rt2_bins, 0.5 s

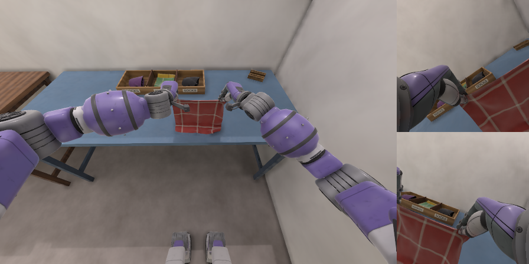R 600 -106 203, 43 34 -84, 89 0 46, 0, tips 12 42 125, 22 48 125, 4 50 126, -12 47 122. L 601 103 203, 46 0 -89, -89 1 -46, 0, tips 13 -40 125, 18 -50 125, 4 -49 126, -13 -47 121. Base. Head 0 54. Camera 122 0 600, 59 0 -81, 0 -100 0

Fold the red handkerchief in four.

0 148 127 102 128 120 128 255 128 128 128 128 128 128 128 128 128 128 128 128 148 128 103 128 119 128 255 128 128 128 128 128 128 128 128 128 128 128 128 128 128 128 128 128
